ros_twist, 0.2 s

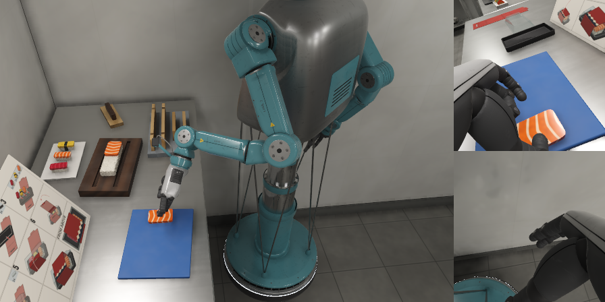R 12 -247 731, 29 42 -86, 17 -91 -38, 96, tips 15 -12 123, 21 106 124, 4 106 125. L 87 563 957, 31 33 -89, 72 -69 0, 34, tips 15 -13 110, 15 -80 111, 6 -43 74. Base. Camera -550 1013 1794, 49 -59 -64, -76 -65 1

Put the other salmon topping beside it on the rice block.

right_twist: {linear: {x: 0.000, y: 0.000, z: 0.000}, angular: {x: 0.00, y: 0.00, z: 0.00}}
right_gripper: {position: 0.096}
right_thumb: {thumb_x: 0.000, thumb_y: 0.000, thumb_z: 0.000}
right_index: {index_x: 0.000, index_y: 0.000, index_z: 0.000}
right_middle: {middle_x: 0.000, middle_y: 0.000, middle_z: 0.000}
left_twist: {linear: {x: -0.001, y: 0.000, z: -0.011}, angular: {x: 0.00, y: 0.00, z: 0.00}}
left_gripper: {position: 0.034}
left_thumb: {thumb_x: 0.000, thumb_y: 0.000, thumb_z: 0.000}
left_index: {index_x: 0.000, index_y: 0.000, index_z: 0.000}
left_middle: {middle_x: 0.000, middle_y: 0.000, middle_z: 0.000}
cmd_vel: {linear: {x: 0.000, y: 0.000}, angular: {z: 0.00}}
